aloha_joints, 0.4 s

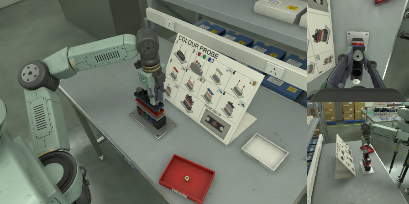R joints -72 115 75 106 62 96 -129, 655 101 176, 0 0 -100, -100 -2 0, 23. Torso joints 589. Base. Camera 267 -413 820, 41 56 -72, 73 -67 -11
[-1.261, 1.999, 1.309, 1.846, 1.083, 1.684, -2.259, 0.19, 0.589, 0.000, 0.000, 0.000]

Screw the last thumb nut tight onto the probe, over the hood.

[-1.260, 1.993, 1.317, 1.855, 1.090, 1.675, -2.262, 0.15, 0.589, 0.000, 0.000, 0.000]
